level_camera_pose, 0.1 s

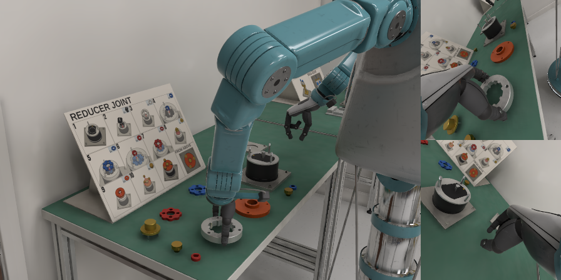R 299 484 1329, 0 100 0, -93 0 37, 10, tips 16 29 124, 15 65 126, 7 43 74. L 44 559 872, 0 100 0, 7 0 -100, 93, tips 15 -2 124, 21 -110 122, 3 -109 124. Base. Camera 589, 1 36 93, 100 -3 0
R575621582500600500407500537010t500500500i500500500m500500500 L511640468500600500507500400093t500500500i500500500m500500500 B500500500

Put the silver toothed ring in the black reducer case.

R575621582500600500407500537011t500499500i500501499 L511636468500600500507500400078t501468497i499521505m501513502
